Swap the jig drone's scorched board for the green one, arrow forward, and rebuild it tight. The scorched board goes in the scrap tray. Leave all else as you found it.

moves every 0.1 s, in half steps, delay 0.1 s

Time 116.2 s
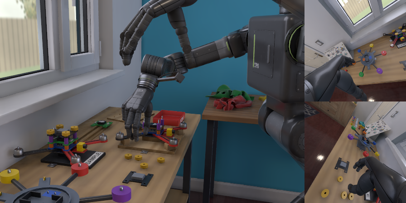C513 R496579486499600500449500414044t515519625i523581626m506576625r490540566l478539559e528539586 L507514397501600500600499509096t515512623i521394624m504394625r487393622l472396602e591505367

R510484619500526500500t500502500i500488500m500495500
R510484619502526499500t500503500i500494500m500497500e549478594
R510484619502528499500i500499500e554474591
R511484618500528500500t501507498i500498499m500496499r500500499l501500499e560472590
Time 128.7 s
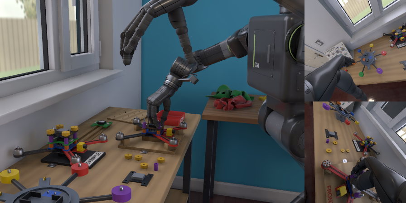C513 R510584529500600500414500449004t516537624i524558626m506554624r490541562l479540556e552538618 L507514397501600500600499509096t515512623i521394624m504394625r487393622l472396602e591505367

R500444491500496500500e480474497
R496456477500486500500t500507498r500501497l500500498
R490478450500474500500
R483500422500462500500
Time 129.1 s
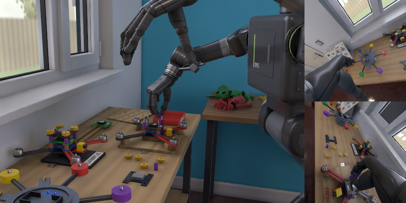C513 R510575526500600500417500444003t515537624i524558625m506553625r490541558l479540553e547535616 L507514397501600500600499509096t515512623i521394624m504394625r487393622l472396602e591505367

R479518397499454498500r499501498l500501498
R476530385500446500500
R477544387498444501500t501509498i499494499m500497499l500501499
R482560402498446501500t501510497i498494498m500496498r500501499
